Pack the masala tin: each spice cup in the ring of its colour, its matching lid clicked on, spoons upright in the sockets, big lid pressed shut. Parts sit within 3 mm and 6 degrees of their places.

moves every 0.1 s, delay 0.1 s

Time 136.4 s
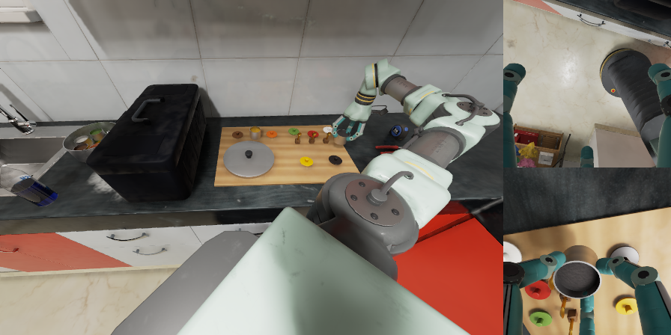C548 R598606395500600500439500421047t500464647i517510647m467519648e607551325 L374527278500600500567500574142t500582647i571459647m429459647e393492214 E452548

R447460477500506500500e501497499
R437470473500508500500
R432476471500508500500
R431479469500508500500
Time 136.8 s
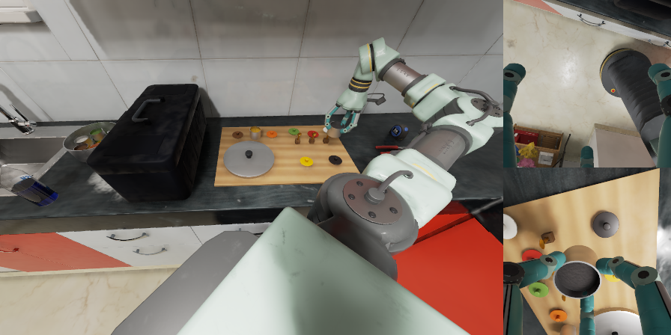C548 R581595388500600501433501426047t500464647i517511647m467519648e608550324 L374527278500600500567500574142t500582647i571459647m429459647e393492214 E452548

R430480469499508501500
R430480469499508501500
R430480469499508501500
R430480469500508501500
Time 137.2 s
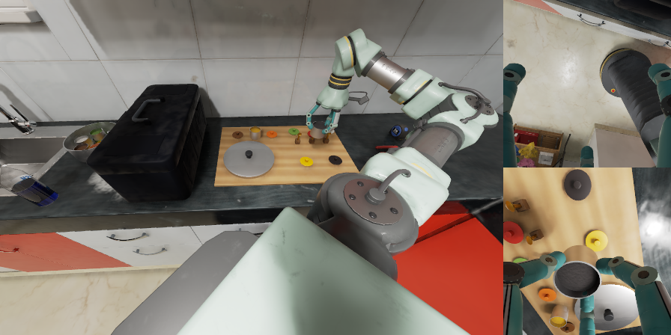C548 R559589379500600500427500431047t500464647i517511647m467519648e604550329 L374527278500600500567500574142t500582647i571459647m429459647e393492214 E452548

R430480469500508500500
R430480469500508500500
R430481469499508500500
R430481469499508501500
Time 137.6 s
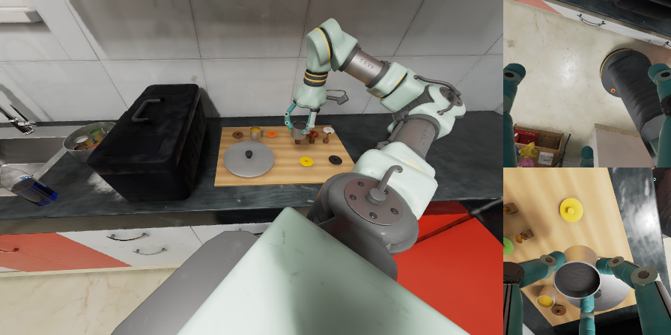C548 R537584370501600501421501438047t500464647i517511647m467519648e595549339 L374527278500600500567500574142t500582647i571459647m429459647e394492214 E452548

R430480469500507501500
R430480469500507501500
R430480469500508501500e438489537
R430480469500508501500e434484534
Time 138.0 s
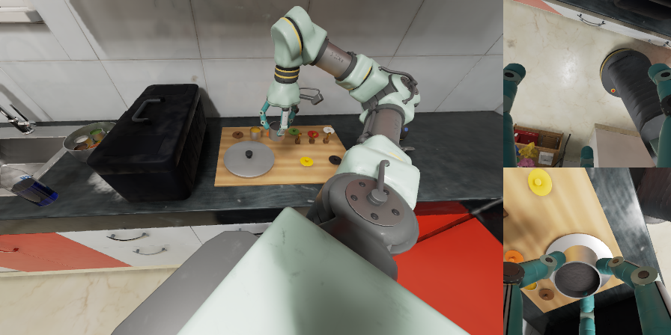C548 R515578361500600500417500445047t500464647i517511647m467519648e579548352 L374527278500600500567500574142t500582647i571459647m429459647e394492214 E452548

R431480470500508500500e431480530
R431479469500508500500e429476525
R431480469500508500500e426475520
R430480469500508500500e424479516
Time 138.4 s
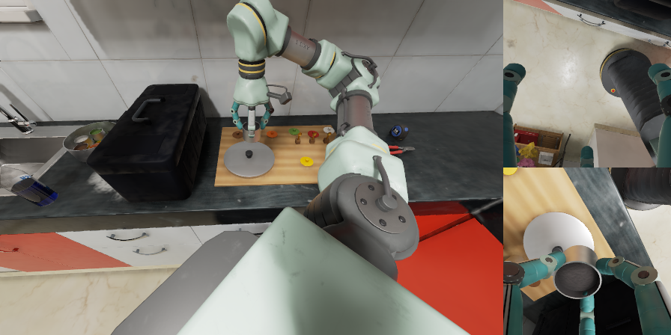C548 R494572352500600500412500452047t500464647i517511647m467519648e557541360 L374527278500600500567500574142t500582647i571459647m429459647e394492214 E452548

R430480469500508501500e423477510
R430480469500508501500e422480505
R431480469500508501500e423479499
R433481470500508500500e424484495
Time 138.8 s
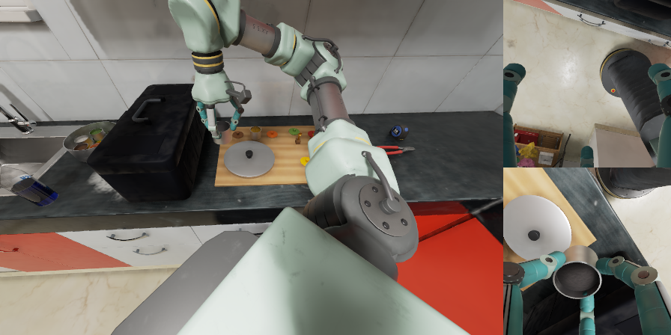C548 R472567344500600500408500460047t500464647i517511647m467519648e534534363 L375527278500600500567500574142t500582647i571459647m429459647e394492214 E452548

R442483474500507500500e435486492
R454486479500505501500
R472491486500503501500
R486495492
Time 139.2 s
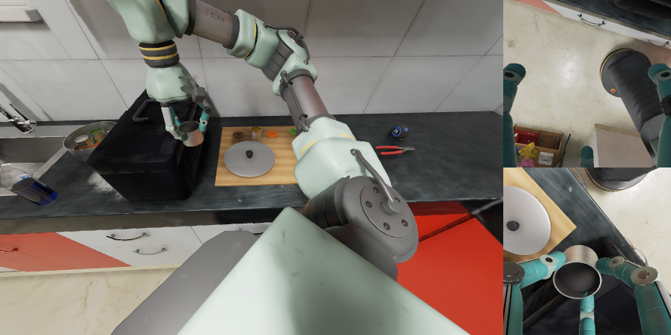C548 R456562337500600500406500466047t500464647i517511647m467519648e517530360 L375527278500600500567500574142t500582647i571459647m429459647e395492214 E452548

hold
hold
hold
hold
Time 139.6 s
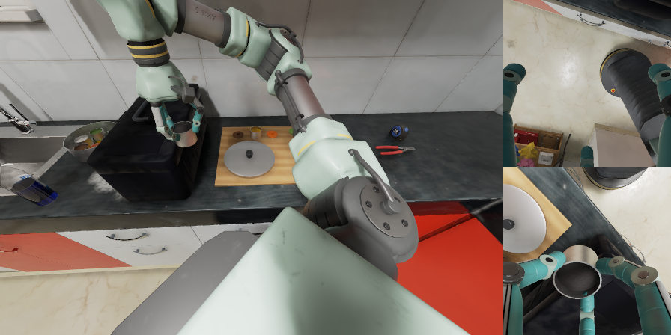C548 R455562336500600500406500466047t500464647i517511647m467519648e515530360 L375527278500600500567500574142t500582647i571459647m429459647e394492214 E452548

hold
B503502500
B507506500
B513511500
B519515500
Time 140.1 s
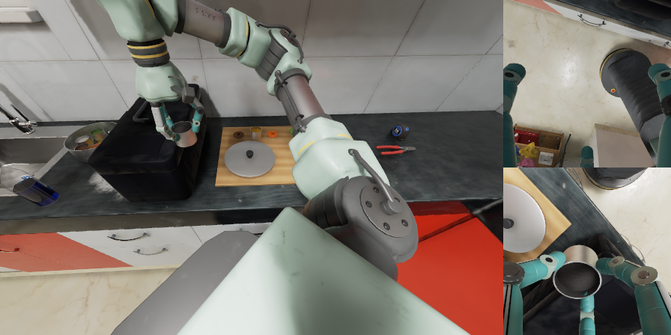C548 R454562336499600500406499466047t500464647i517511647m467519648e512530360 L374527278500600500567500574142t500582647i571459647m429459647e392492214 E452548

B524519500
B529523500
B533527501
B537531501
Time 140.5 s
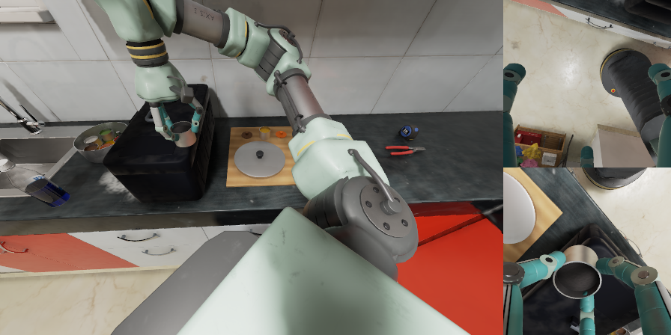C548 R454562336500600500406500466047t500464647i517511647m467519648e512530360 L374527278500600500567500574142t500582647i571459647m429459647e391492214 E452548

B541534500
B545536500
B548539501
B551541501
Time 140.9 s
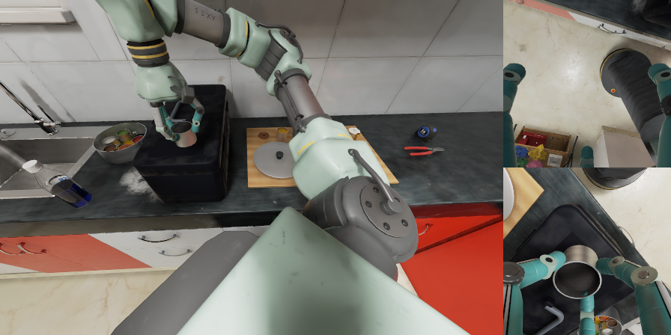C548 R454562336500600500406500466047t500464647i517511647m467519648e511530360 L374527278500600500567500574142t500582647i571459647m429459647e390492214 E452548

B553543500
B555544500
B555545500
B556545501
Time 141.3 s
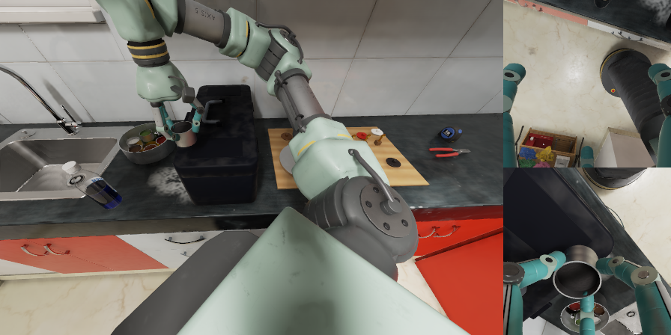C548 R455562336500600500406500466047t500464647i517511647m467519648e511530360 L375527278500600500567500574142t500582647i571459647m429459647e391492214 E452548

B555545501
B555544501
B553543500
B552542500
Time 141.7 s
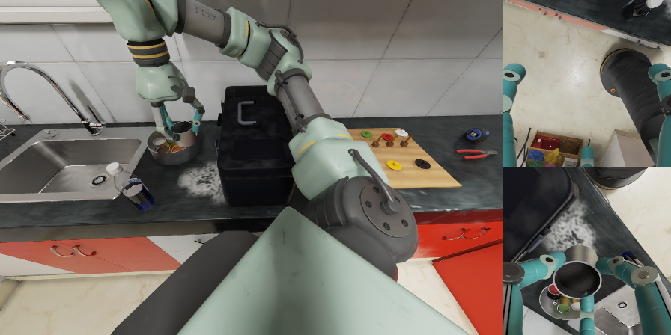C548 R455562336500600500406500466047t500464647i517511647m467519648e512530360 L375527278500600500567500574142t500582647i571459647m429459647e391492214 E452548

B549540500
B547538501
B543535501
B539532500
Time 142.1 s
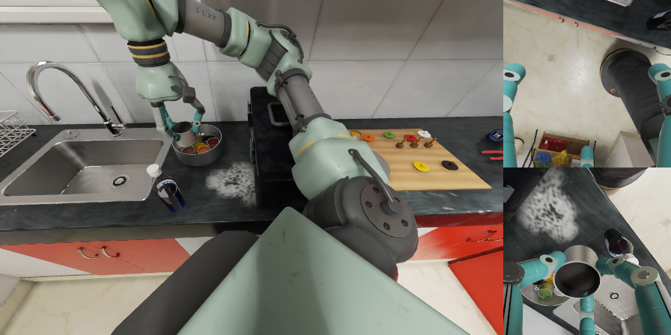C548 R455562336500600500406500466047t500464647i517511647m467519648e513530360 L375527278500600500567500574142t500582647i571459647m429459647e392492214 E452548

B535529500
B531525500
B526521500
B521517500
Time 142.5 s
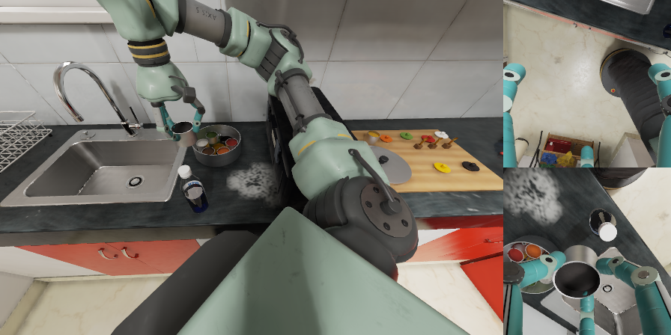C548 R455562336500600500406500466047t500464647i517511647m467519648e515530360 L375527278500600500567500574142t500582647i571459647m429459647e394492214 E452548

B516513500
B510508500
B505504500
hold
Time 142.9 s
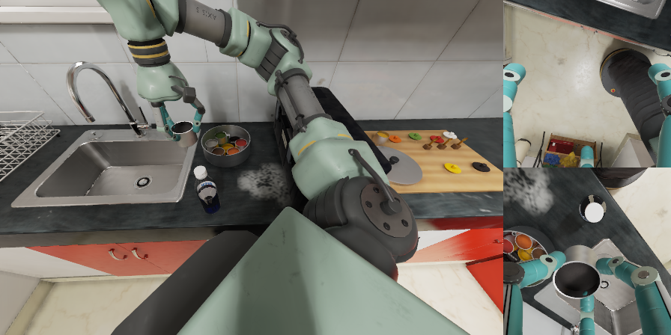C548 R455562336500600500406500466047t500464647i517511647m467519648e516530360 L375527278500600500567500574142t500582647i571459647m429459647e396492213 E452548

hold
hold
hold
hold
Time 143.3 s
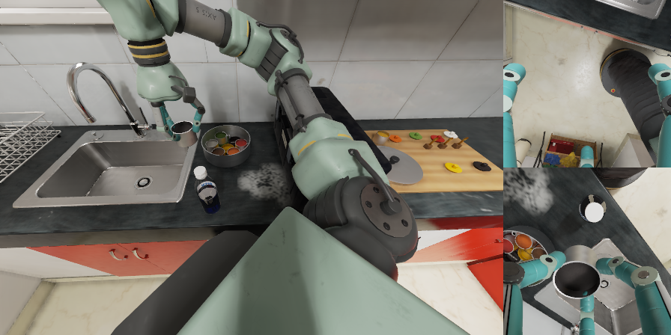C548 R455562336500600500406500466047t500464647i517511647m467519648e515530360 L375527278500600500567500574142t500582647i571459647m429459647e394492214 E452548

hold
hold
hold
R504507508500501500500
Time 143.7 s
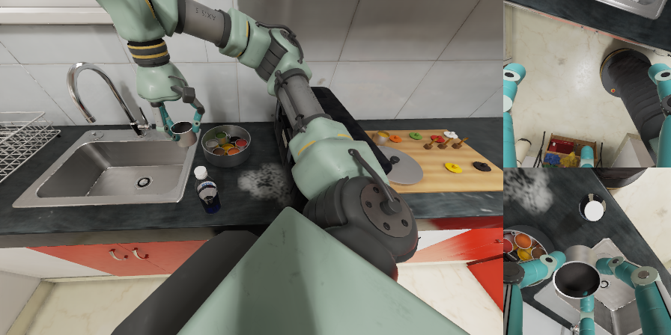C548 R455562336500600500406500466047t500464647i517511647m467519648e515530360 L375527278500600500567500574142t500582647i571459647m429459647e395492214 E452548

R507517518500503500500
R510531531500505500500
R513539540500506500500
R516543548500506500500
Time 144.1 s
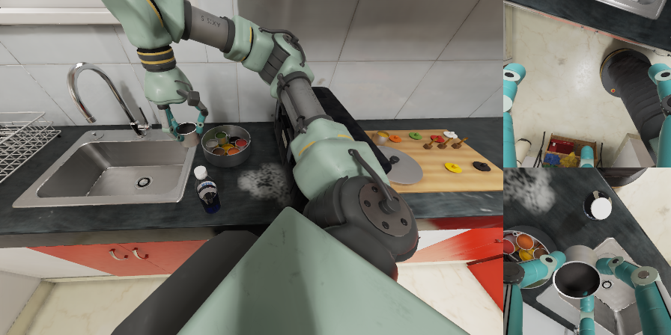C548 R456568342500600500405500469047t500464647i517511647m467519648e520535362 L375527278500600500567500574142t500582647i571459647m429459647e395492214 E452548

R518543552500507500500
R519539555501507500500
R520535558501508500500
R520530560501508500500
